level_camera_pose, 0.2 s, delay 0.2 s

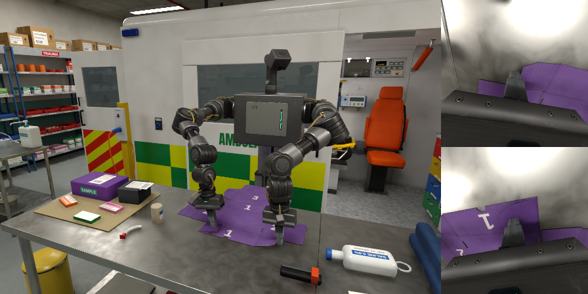R -31 564 913, 17 98 -8, -89 19 41, 0. L 210 565 804, 5 100 -2, -91 6 42, 0. Base. Camera 586, 0 26 97, 100 1 0
R492641478517598492411519541000 L552641451505600498409506542000 B500500500

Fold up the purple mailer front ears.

R493642478518598492411519541000 L545630455503600498409503542000
